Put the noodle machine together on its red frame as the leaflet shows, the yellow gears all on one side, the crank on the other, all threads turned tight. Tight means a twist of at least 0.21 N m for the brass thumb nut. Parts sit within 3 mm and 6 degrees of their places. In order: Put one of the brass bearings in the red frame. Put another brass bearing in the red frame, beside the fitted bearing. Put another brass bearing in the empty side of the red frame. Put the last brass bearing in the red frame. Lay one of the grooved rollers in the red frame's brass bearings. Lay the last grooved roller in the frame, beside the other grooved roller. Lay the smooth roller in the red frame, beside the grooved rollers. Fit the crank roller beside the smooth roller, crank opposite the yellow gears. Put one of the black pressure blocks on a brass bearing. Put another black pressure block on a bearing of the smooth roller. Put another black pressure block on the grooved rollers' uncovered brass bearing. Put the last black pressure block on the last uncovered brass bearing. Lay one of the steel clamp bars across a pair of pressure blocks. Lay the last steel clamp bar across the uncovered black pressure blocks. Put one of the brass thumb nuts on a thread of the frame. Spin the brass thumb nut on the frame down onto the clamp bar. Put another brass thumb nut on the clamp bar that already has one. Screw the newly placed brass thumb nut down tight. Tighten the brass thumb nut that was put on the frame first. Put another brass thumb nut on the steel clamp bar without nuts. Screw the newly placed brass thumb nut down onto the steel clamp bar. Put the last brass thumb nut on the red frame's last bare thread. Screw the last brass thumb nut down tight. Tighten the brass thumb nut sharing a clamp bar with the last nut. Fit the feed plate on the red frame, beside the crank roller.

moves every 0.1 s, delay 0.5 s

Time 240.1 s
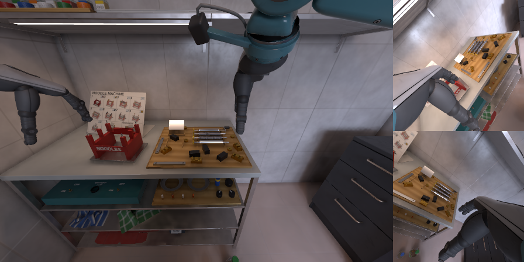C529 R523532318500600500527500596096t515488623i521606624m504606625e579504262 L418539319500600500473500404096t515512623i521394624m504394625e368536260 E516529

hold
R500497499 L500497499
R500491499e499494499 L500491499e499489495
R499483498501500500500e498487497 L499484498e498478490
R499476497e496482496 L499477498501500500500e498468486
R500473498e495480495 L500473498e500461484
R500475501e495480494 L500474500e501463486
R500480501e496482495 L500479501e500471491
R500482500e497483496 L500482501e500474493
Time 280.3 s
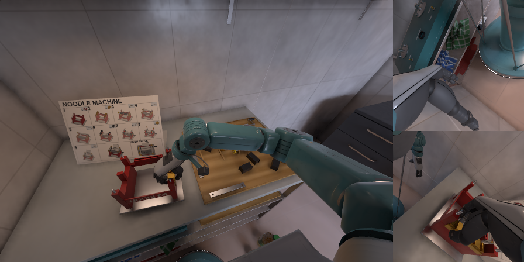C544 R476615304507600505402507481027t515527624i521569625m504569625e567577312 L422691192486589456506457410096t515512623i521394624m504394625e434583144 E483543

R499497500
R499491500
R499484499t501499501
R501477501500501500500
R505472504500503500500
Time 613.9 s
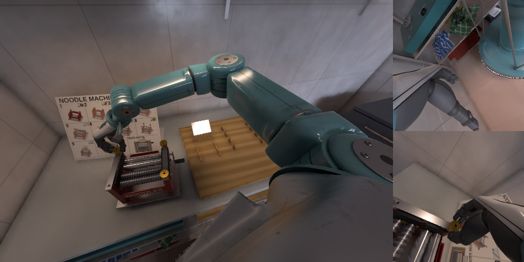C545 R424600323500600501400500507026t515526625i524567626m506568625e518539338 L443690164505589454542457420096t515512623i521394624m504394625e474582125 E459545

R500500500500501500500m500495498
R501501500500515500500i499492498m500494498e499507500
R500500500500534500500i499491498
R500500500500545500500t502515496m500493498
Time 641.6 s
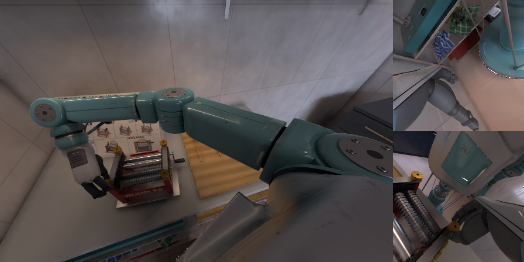C545 R431599290500600500545500411023t515526624i525563626m507564626e486550315 L443690164505589454542457420096t515512623i521394624m504394625e474582126 E459545

R500500501500549501500t502511497m500494498
R500500501499551500500e543500534
R500500501499551500500
R500500501500551501500
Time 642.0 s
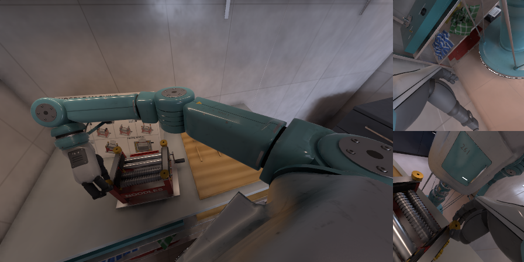C545 R431599291500600500543500410020t515530624i524564625m506566625e486550315 L443690164505589454542457420096t515512623i521394624m504394625e474582126 E459545

R500500501500547501500
R500500502499543501500t505511497e520478510
R500500502499541501500
R502500500499540500500t507511497i498492497e508497503
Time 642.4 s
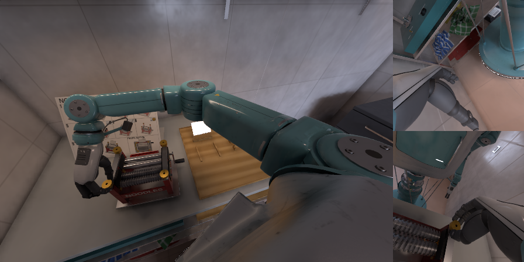C545 R431600291500600501489501401019t513530624i525564625m506565625e501551329 L443690164505589454542457420096t515512623i521394624m504394625e473582126 E459545

R502500499500540500500e503522501
R501500500500544500500t509511497e495528497
R501500500500549500500
R501500499501552500500
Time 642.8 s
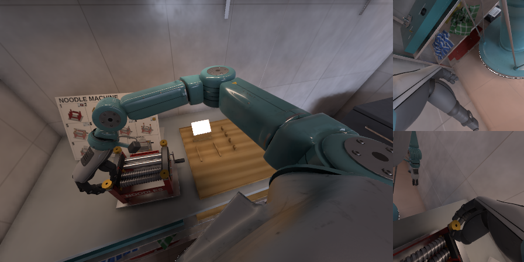C545 R432600291500600501427501431019t511531623i525564625m506565625e514544336 L443690164505589454542457420096t515512623i521394624m504394625e474582126 E459545

R501499499501550500500t511510498
R500499499501533501500
hold
R501499502501503500500
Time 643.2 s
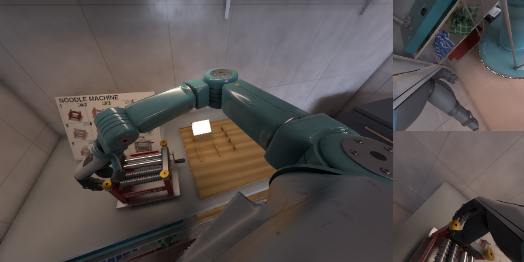C545 R432600291500600500400500492019t510531623i525564625m506565625e515548336 L443690164505589454542456420096t515512623i521394624m504394625e474582125 E459545

hold
Rt504509498i498494499m500495499
Rt502504499i499498499m500498499
Rt500499500i500501500m500500499
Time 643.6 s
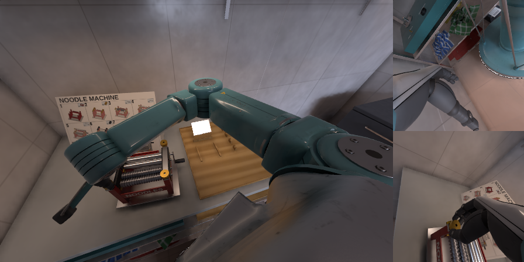C545 R432600290500600499415500553019t515531624i525564625m506565625e505552331 L443690164505589454542457420096t515512623i521394624m504394625e474582126 E459545

R501500502t500499500m500501500
Rt500498500i500501500m500502500
Rt500498500i500501500m500503501
Rt500494500i500504500m500505500
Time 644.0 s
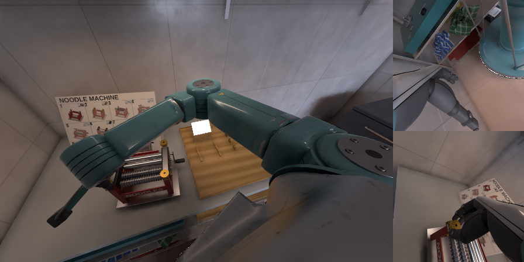C545 R432600290500600500416500555019t515531624i525564625m506565625e504552330 L443690164505589454542457420096t515512623i521394624m504394625e474582126 E459545

Ri499505500
Rt500496500
hold
R500500499500498500500t500499500i499500500m501501500
R500500500500483500500
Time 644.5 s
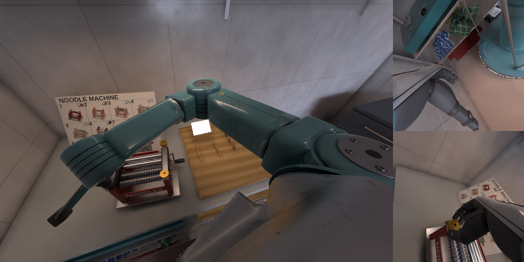C545 R432599291500600500417500555024t515528624i526567625m506567625e504552330 L443690164505589454542457420096t515512623i521394624m504394625e474582126 E459545

R499501500500466500500e523494514
R500500501500456500500
R500500501499454500500
R500500501499455500500
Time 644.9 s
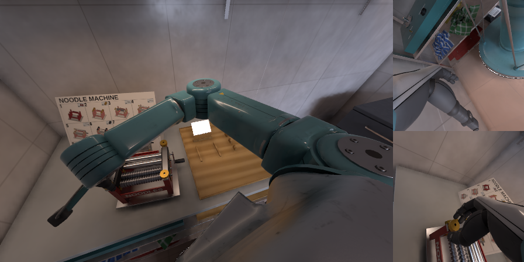C545 R432600291500600500417500555034t515523624i525572625m506571625e504552330 L443690164505589454542457420096t515512623i521394624m504394625e474582126 E459545

R499499502499456500500
R499499501499456501500
R499499501499457501500i500499500
R499500500500469501500t500506500i500494500m500494500
